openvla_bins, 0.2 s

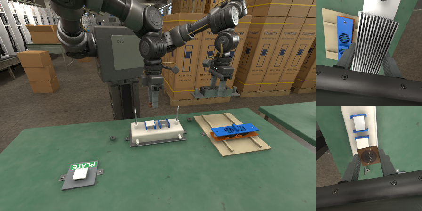R -20 -13 597, -1 89 46, 31 44 -84, 39. L 264 -66 673, -2 88 48, -19 -48 86, 54. Base. Camera 472, 2 -88 -48

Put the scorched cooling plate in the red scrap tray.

89 139 107 122 107 117 79 128 128 128 128 128 128 101 128 128 128
